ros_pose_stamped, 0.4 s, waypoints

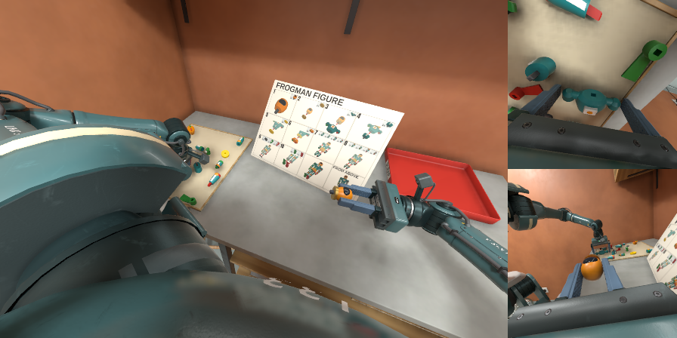R 444 128 157, -53 85 8, 85 53 1, 35. L 208 580 31, -14 24 -96, -87 -50 1, 110. Base. Head 47 44. Camera 85 60 527, 49 53 -69, 73 -68 0
right_pose: {position: {x: 0.4439, y: 0.1284, z: 0.1566}, orientation: {x: -0.327, y: -0.595, z: -0.359, w: 0.640}}
right_gripper: {position: 0.0346}
left_pose: {position: {x: 0.2081, y: 0.5796, z: 0.0312}, orientation: {x: -0.856, y: 0.498, z: 0.121, w: 0.067}}
left_gripper: {position: 0.1100}
base: {forward: 0.0000, left: 0.0000, turn_left: 0.000}
head: {pan: 0.819, tilt: 0.767}

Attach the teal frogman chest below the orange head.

right_pose: {position: {x: 0.4436, y: 0.1283, z: 0.1566}, orientation: {x: -0.327, y: -0.595, z: -0.359, w: 0.640}}
right_gripper: {position: 0.0000}
left_pose: {position: {x: 0.2017, y: 0.5910, z: 0.0620}, orientation: {x: -0.860, y: 0.501, z: 0.090, w: 0.047}}
base: {forward: -0.0001, left: 0.0000, turn_left: 0.000}
